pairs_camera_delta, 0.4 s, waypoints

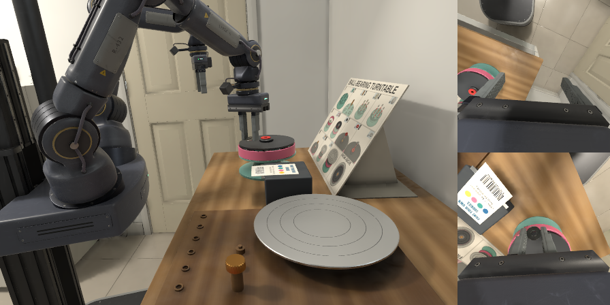R 62 -48 830, 8 96 28, -80 -10 59, 26. L -101 -238 1084, 8 96 28, -20 -26 95, 110. Base. Camera 329, -8 -96 -28

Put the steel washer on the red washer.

R: position x=+46 y=-52 z=+64 rotation rx=+0.3 ry=+0.0 rz=-0.3 grip=-26 | L: position x=+0 y=+0 z=+0 rotation rx=-0.1 ry=+0.0 rz=+0.0 | base forward=+0 left=+0 turn_left=+0.0
